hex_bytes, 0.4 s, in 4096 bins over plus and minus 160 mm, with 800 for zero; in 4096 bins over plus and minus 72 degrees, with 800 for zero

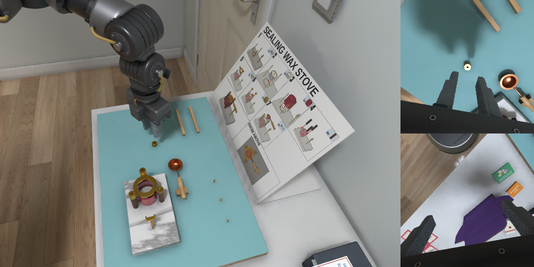R -48 301 -144, 0 100 0, 28 0 96, 110. L -107 566 466, -1 100 0, 75 0 -66, 30. Base. Camera 663, 3 78 63, 100 -4 0

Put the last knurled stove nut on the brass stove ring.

8008008008008008000007FD7F781C7FF8007EBBAB800800800
